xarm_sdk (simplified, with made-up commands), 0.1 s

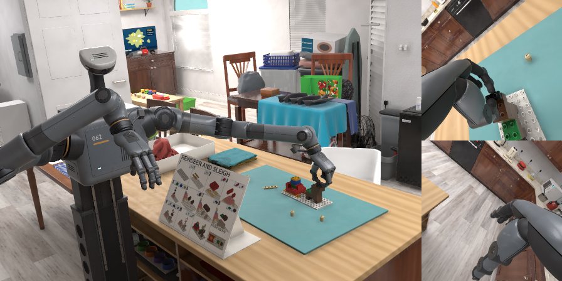R 495 -102 408, 0 0 -100, 100 0 0, 96, tips 17 -13 122, 29 106 123, 6 107 125, -18 107 121. L 476 726 102, -11 1 -99, -99 -8 11, 3, tips 16 -31 108, 25 -56 109, 6 -45 63, -14 -43 56. Base. Camera 1529 -655 862, -75 58 -30, 63 77 -8
right.set_servo_cartesian([495.1, -102.2, 408.5, 180.0, 0.0, 90.0])
right.set_gripper_position(850)
right.move_thumb(16.8, -12.7, 121.9)
right.move_index(29.1, 106.0, 123.5)
right.move_middle(5.6, 107.0, 124.6)
right.move_ring(-18.0, 106.8, 121.1)
left.set_servo_cartesian([475.6, 726.2, 102.1, 173.8, 1.1, -85.3])
left.set_gripper_position(25)
left.move_thumb(16.3, -31.2, 108.4)
left.move_index(24.8, -56.1, 108.7)
left.move_middle(5.6, -45.0, 63.4)
left.move_ring(-13.5, -42.6, 56.2)
base.move(0.0, 0.0, 0.0)

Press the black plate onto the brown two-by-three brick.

right.set_servo_cartesian([495.0, -102.3, 408.6, 180.0, 0.0, 90.0])
left.set_servo_cartesian([475.3, 727.0, 102.3, 172.1, 1.7, -85.1])
left.set_gripper_position(0)
left.move_thumb(20.8, -48.3, 98.8)
left.move_index(23.9, -41.8, 99.4)
left.move_middle(5.6, -45.0, 63.3)
left.move_ring(-13.4, -42.2, 56.5)
base.move(0.1, 0.0, 0.0)
